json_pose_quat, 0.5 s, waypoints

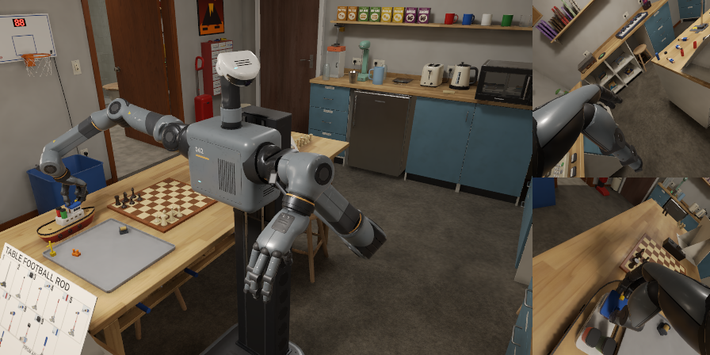R 254 -728 118, 15 -2 -99, -98 -15 -15, 32, tips 16 20 124, 25 69 124, 6 69 124, -14 43 56. L 416 444 403, 0 0 -100, -100 0 0, 96, tips 17 13 122, 29 -106 123, 6 -107 125, -18 -107 121. Base. Camera 938 838 914, -72 -56 -42, -62 79 0
{"right": {"position": [0.254, -0.728, 0.118], "rotation": [0.043, -0.754, 0.652, -0.064], "gripper": 0.032, "thumb": [0.016, 0.020, 0.124], "index": [0.025, 0.069, 0.124], "middle": [0.006, 0.069, 0.124], "ring": [-0.014, 0.043, 0.056]}, "left": {"position": [0.416, 0.444, 0.403], "rotation": [0.001, 0.707, -0.707, 0.002], "gripper": 0.096, "thumb": [0.017, 0.013, 0.122], "index": [0.029, -0.106, 0.123], "middle": [0.006, -0.107, 0.125], "ring": [-0.018, -0.107, 0.121]}, "base": [0.000, 0.000, 0.000]}

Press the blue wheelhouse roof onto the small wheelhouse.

{"right": {"position": [0.255, -0.726, 0.113], "rotation": [0.042, -0.757, 0.650, -0.056], "gripper": 0.018, "thumb": [0.021, 0.062, 0.107], "index": [0.024, 0.048, 0.118], "middle": [0.006, 0.049, 0.116], "ring": [-0.013, 0.043, 0.057]}, "left": {"position": [0.418, 0.440, 0.404], "rotation": [0.000, 0.707, -0.707, 0.000]}}
